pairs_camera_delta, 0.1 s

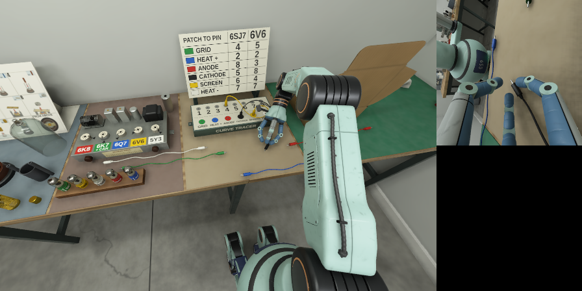R 212 -22 714, -31 95 10, 24 -3 97, 27, tips 0 -21 147, 19 11 146, -19 11 146. Base. Head -10 56. Camera 621, 0 -56 -83

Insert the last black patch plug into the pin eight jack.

position x=+4 y=+4 z=+3 rotation rx=+0.1 ry=+0.2 rz=-0.1 grip=+1 index index_x=+0 index_y=+0 index_z=+0 middle middle_x=+0 middle_y=+0 middle_z=+0 | base forward=+0 left=+0 turn_left=+0.0
